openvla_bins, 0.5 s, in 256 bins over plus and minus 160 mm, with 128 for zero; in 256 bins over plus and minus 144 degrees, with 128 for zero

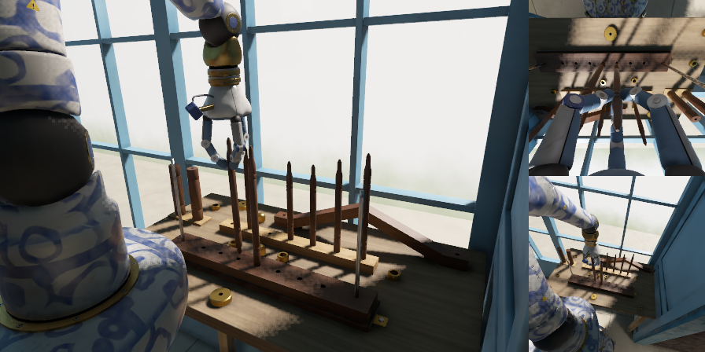R -66 -29 712, 4 94 34, -47 -28 84, 10, tips 0 -13 145, 12 7 145, -11 6 145. Base. Camera 473, -4 -94 -34

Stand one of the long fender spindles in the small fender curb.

129 137 131 128 128 129 0 128 128 128 128 128 128 128 128 128 128 128 128
